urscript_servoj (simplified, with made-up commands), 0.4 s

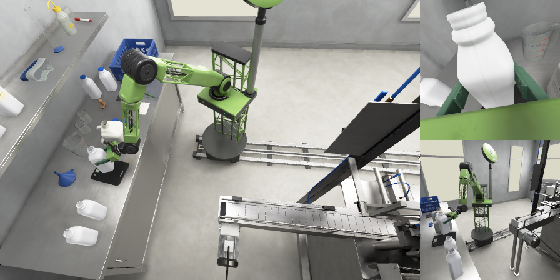R joints 7 45 111 41 -55 -11, 980 -239 1105, 73 -63 -28, -67 -74 -9, 75. Torso joints 739. Camera 971 685 2177, -38 -36 -85, -61 79 -6
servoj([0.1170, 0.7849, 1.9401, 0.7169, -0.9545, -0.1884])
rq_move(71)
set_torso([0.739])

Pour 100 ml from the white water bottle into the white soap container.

servoj([0.1230, 0.6994, 1.9702, 0.7992, -0.9541, 0.0255])
rq_move(84)
